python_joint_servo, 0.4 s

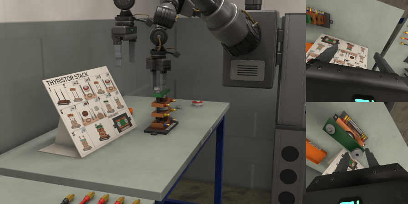R joints 112 -7 -105 103 -68 17 144, 415 47 191, 0 0 -100, -84 54 0, 48. L joints 143 39 -129 118 -70 34 161, 449 311 328, 0 0 -100, 0 100 0, 110. Torso joints 748. Base. Camera -77 1574 487, 31 -92 -22, -95 -32 0
right.servo_j([1.958, -0.124, -1.824, 1.801, -1.185, 0.302, 2.511])
right.gripper.move(0.048)
left.servo_j([2.498, 0.683, -2.253, 2.058, -1.229, 0.588, 2.804])
left.gripper.move(0.110)
torso.move(0.748)
base.move(0.000, 0.000, 0.000)

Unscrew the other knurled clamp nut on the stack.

right.servo_j([1.955, -0.124, -1.826, 1.800, -1.185, 0.300, 2.509])
right.gripper.move(0.024)
